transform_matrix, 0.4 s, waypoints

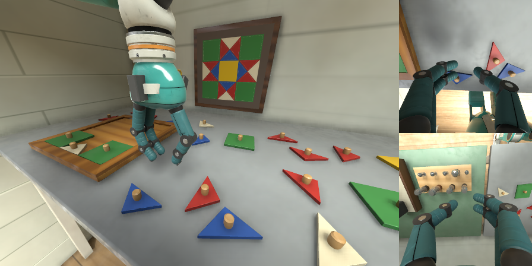R 375 -540 295, -2 0 -100, 0 100 0, 28, tips 0 -23 145, 12 22 147, -12 22 147. L 342 188 74, 0 0 -100, -1 -100 0, 29, tips 0 24 145, 12 -22 146, -12 -22 146. Base. Camera 184 41 208, 82 40 -41, 44 -90 0
right matrix: -1.000 0.002 -0.016 0.375 0.002 1.000 -0.004 -0.540 0.016 -0.004 -1.000 0.295; gripper: 0.028; thumb: 0.000 -0.023 0.145; index: 0.012 0.022 0.147; middle: -0.012 0.022 0.147
left matrix: 1.000 -0.005 0.005 0.342 -0.005 -1.000 0.003 0.188 0.005 -0.003 -1.000 0.074; gripper: 0.029; thumb: 0.000 0.024 0.145; index: 0.012 -0.022 0.146; middle: -0.012 -0.022 0.146
base: 0.000 0.000 0.000

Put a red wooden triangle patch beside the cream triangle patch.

right matrix: -1.000 0.002 -0.014 0.375 0.002 1.000 -0.003 -0.541 0.014 -0.003 -1.000 0.296; gripper: 0.029; thumb: 0.000 -0.024 0.145; index: 0.012 0.023 0.147; middle: -0.012 0.023 0.147
left matrix: 1.000 -0.023 0.006 0.336 -0.023 -1.000 -0.003 0.109 0.006 0.003 -1.000 0.063; index: 0.012 -0.023 0.146; middle: -0.012 -0.023 0.146
